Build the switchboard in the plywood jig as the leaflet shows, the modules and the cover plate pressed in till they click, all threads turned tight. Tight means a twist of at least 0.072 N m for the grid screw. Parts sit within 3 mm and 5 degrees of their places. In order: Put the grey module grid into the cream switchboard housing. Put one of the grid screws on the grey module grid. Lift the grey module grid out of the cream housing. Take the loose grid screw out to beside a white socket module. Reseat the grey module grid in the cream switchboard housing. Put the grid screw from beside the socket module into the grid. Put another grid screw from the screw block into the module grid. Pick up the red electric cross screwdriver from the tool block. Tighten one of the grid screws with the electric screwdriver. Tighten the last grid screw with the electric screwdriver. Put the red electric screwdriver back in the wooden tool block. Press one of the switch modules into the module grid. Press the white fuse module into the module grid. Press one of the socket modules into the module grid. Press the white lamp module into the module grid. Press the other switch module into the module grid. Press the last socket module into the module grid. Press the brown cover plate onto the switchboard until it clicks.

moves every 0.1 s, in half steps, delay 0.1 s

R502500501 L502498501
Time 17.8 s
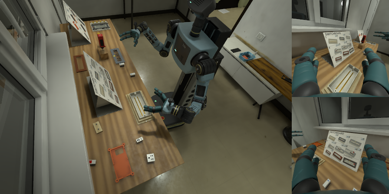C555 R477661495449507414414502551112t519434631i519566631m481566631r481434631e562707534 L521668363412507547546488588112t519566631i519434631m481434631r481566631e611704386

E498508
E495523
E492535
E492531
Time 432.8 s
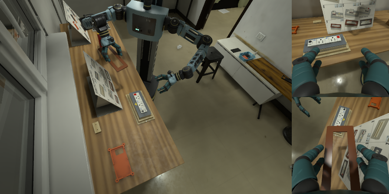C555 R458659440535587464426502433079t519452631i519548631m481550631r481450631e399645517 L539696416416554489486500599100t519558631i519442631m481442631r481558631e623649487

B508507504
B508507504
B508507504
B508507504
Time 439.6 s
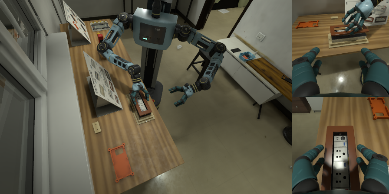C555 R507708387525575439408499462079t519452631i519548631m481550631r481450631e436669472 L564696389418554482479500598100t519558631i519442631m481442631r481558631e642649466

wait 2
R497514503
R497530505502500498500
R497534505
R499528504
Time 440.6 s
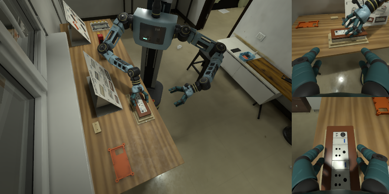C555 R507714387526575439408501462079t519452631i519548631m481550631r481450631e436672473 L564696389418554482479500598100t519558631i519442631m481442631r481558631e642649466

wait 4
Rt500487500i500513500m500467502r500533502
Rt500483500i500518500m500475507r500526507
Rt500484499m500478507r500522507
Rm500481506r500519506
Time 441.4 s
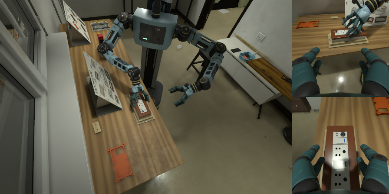C555 R507714388526575439408501462105t519439632i519560632m481551634r481449635e436672473 L564696389418554482479500598100t519558631i519442631m481442631r481558631e642649466

Rt500497500m500484504r500516504
Rm500487503r500512503
Ri500501500m500490502r500510502
Rm500493501r500507501
Rm500496500r500504500
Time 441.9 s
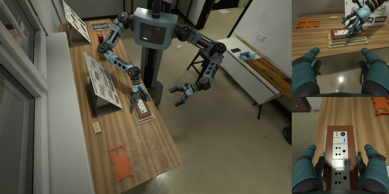C555 R507713388526575439408501462112t519434631i519566631m481552637r481448637e436671473 L564696389418554482479500598100t519558631i519442631m481442631r481558631e642649466

Rm500499499r500501499
Rm500502498r500498498
Rm500504498r500496498
Rm500506497r500494497
Rm500510497r500491497
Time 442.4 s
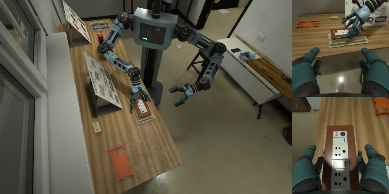C555 R507714387526575439408501462112t519434631i519566631m481554635r481446635e436672473 L564696389418554482479500598100t519558631i519442631m481442631r481558631e642649466

Rm500510497r500490497
hold
Rm500505498r500495498
hold
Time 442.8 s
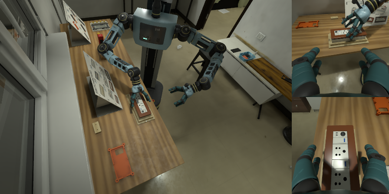C555 R507714387526575439408501462112t519434631i519566631m481563632r481436632e436672473 L564696389418554482479500598100t519558631i519442631m481442631r481558631e642649466

hold
R500486500t500512500i500488500m500489500r500511500
R500476500m500488500r500512500
R502476500t500511500i500489500m500489500r500512500
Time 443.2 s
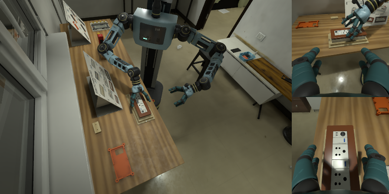C555 R507714387526575439408501462112t519436632i519565632m481564631r481436631e436672473 L564696389418554482479500598100t519558631i519442631m481442631r481558631e642649466

R500484500t500510499i500490499m500490499r500510499
Rt500510500i500490500m500489500r500511500
Rt500511500i500489500m500489500r500511500
Rt500511500i500489500m500488500r500512500
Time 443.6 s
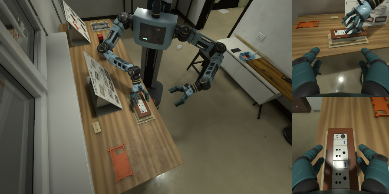C555 R507711387526575439408501462083t519451631i519550631m481550631r481450631e436671472 L564696389418554482479500598100t519558631i519442631m481442631r481558631e642649466

Rt500511500i500489500m500489500r500511500
Rt500504500i500490500m500491500r500504500
Rt500505500i500496500m500495500r500505500
Ri500496500m500497500r500504500
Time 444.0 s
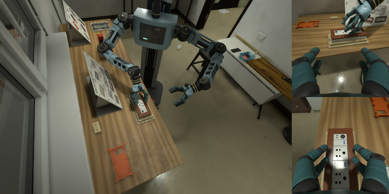C555 R507711387526575439408501462059t519463631i519538631m481537631r481462631e436671472 L564696389418554482479500598100t519558631i519442631m481442631r481558631e642649466

Rt500510498i500488498m500487498r500514498
Rt500501500i500498500m500498500r500502500
hold
hold
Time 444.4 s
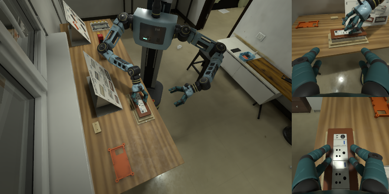C555 R507711387526575439408501462045t519470630i519530631m481529631r481470631e436671472 L564696389418554482479500598100t519558631i519442631m481442631r481558631e642649466

Ri500502500m500503500
Rr500499500
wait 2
R498500502
R498506502e500496498
R498512502
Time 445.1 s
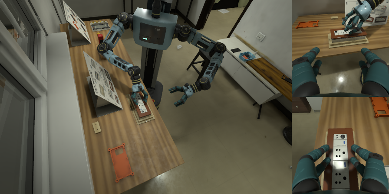C555 R507711387526575439408501462052t519466631i519534631m481534631r481466631e436671472 L564696389418554482479500598100t519558631i519442631m481442631r481558631e642649466

R498516502
R498518502
R498524502500500500500
R498528502
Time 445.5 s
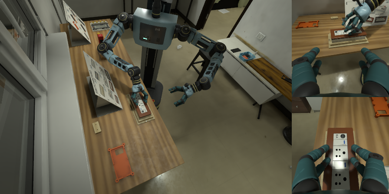C555 R507712387526575439408500462052t519466631i519534631m481534631r481466631e436670472 L564696389418554482479500598100t519558631i519442631m481442631r481558631e642649466

R498530502
hold
hold
Rr500499501
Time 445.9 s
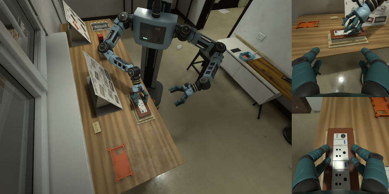C555 R507712387526574438408500462052t519466631i519534631m481535630r481467630e436671472 L564696390417554482479500598100t519558631i519442631m481442631r481558631e642649466

Rm500499502
hold
Rr500498501
Rm500499502
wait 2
R498508500t500488500i500512500m500512501r500485501
R496484501t500476500i500524500m500527500r500469500
R489452506502496498500m500532499r500464498
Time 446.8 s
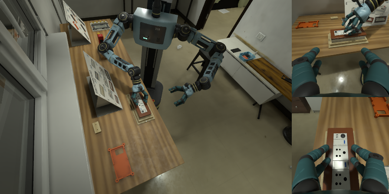C555 R507712387525574438408500462055t519464632i519535631m481534631r481466631e436671472 L564696390417554482479500598100t519558631i519442631m481442631r481558631e642649466

R476422513497494497500m500532496r500470495e462466506
R456402532495486497500m500510498r500494498
R436398547493480495500m500498500r500505501
R426400555495476495500m500493501r500509502
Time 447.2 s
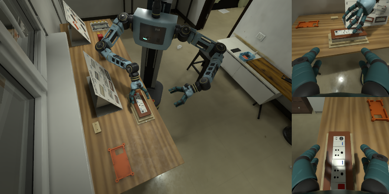C555 R504702388528574439409501459098t519443632i519557631m481566630r481433629e431667473 L564696389417554482479500598100t519558631i519442631m481442631r481558631e642649466

R423398560495474495500m500494501
R425398561495474495500
R428396565495474495500
R426396563495474495500
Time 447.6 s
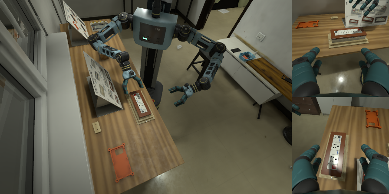C555 R492686398538571441415501447099t519442631i519558631m481559631r481441631e417660483 L564696389417554482479500598100t519558631i519442631m481442631r481558631e642649466

R423398562495474495500
R417402561495476495500
R413406560494476493500
R409412561492478492500
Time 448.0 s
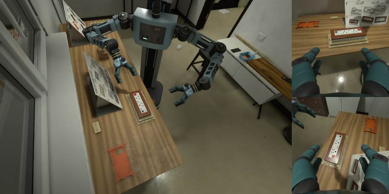C555 R480669408548568444423501436099t519442631i519558631m481558631r481442631e407653495 L564696389417554482479500598100t519558631i519442631m481442631r481558631e642649466

R405418564488478490500
R406424568487478488500
R411430569485478487500
R427440561487482488500
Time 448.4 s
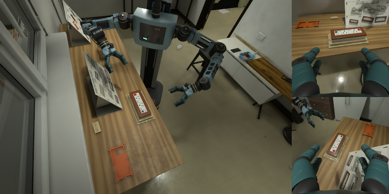C555 R465656418557562446431501427099t519442631i519558631m481558631r481442631e400648511 L564696389417554482479500598100t519558631i519442631m481442631r481558631e642649466

R445452549490486492500
R466468532495490495500
hold
hold
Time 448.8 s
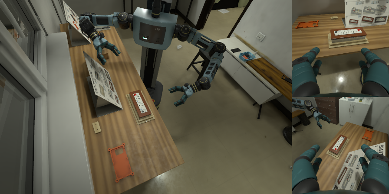C555 R455647426565555448438499422099t519442631i519558631m481558631r481442631e399643524 L564696389418554482479500598100t519558631i519442631m481442631r481558631e642649466

hold
hold
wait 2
R500500502
R500502502
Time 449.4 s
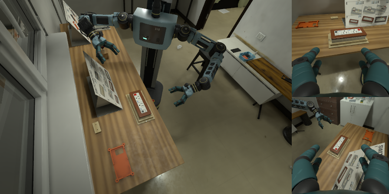C555 R454646427566555449439499421099t519442631i519558631m481558631r481442631e399643524 L564696389418554482479500598100t519558631i519442631m481442631r481558631e642649466

hold
hold
hold
hold
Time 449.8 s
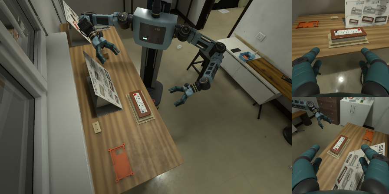C555 R454647427566555449439499421099t519442631i519558631m481558631r481442631e399643524 L564696389418554482479500598100t519558631i519442631m481442631r481558631e642649466

hold
hold
hold
hold
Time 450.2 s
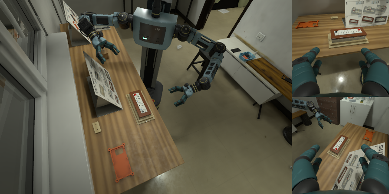C555 R454647427566555449439499421099t519442631i519558631m481558631r481442631e399643524 L564696389418554482479500598100t519558631i519442631m481442631r481558631e642649466

hold
hold
hold
hold
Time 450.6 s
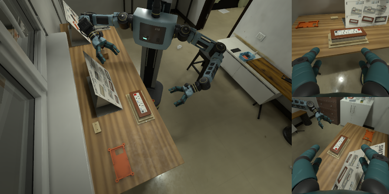C555 R454647427566555449439499421099t519442631i519558631m481558631r481442631e399643524 L564696389418554482479500598100t519558631i519442631m481442631r481558631e642649466

done
